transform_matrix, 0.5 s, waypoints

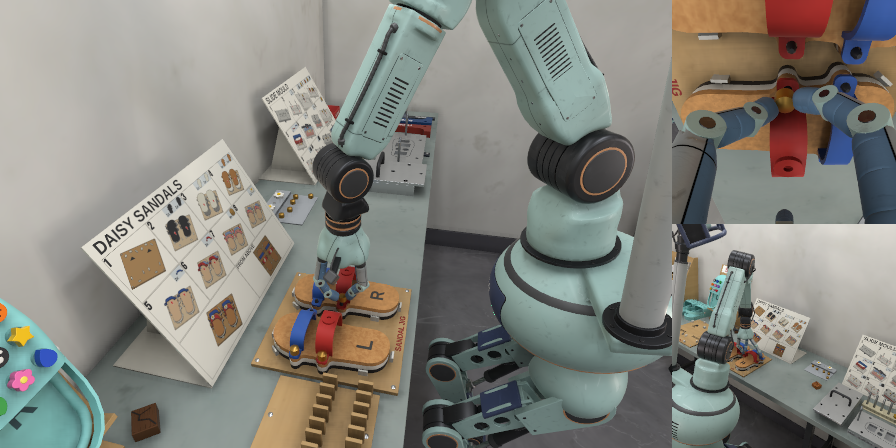R 334 153 65, 1 -7 -100, 87 -49 4, 81, tips 0 -14 148, 20 5 147, -96 56 128. Base. Camera 201 724 587, 21 -81 -54, -97 -24 -1
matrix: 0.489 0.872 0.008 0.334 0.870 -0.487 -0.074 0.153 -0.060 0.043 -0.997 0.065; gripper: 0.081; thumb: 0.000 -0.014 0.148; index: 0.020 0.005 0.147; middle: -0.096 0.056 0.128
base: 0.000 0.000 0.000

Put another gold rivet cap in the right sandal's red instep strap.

matrix: 0.488 0.873 0.010 0.336 0.871 -0.486 -0.069 0.151 -0.055 0.042 -0.998 0.059; gripper: 0.065; thumb: 0.000 -0.009 0.146; index: 0.013 -0.002 0.144; middle: -0.097 0.057 0.126
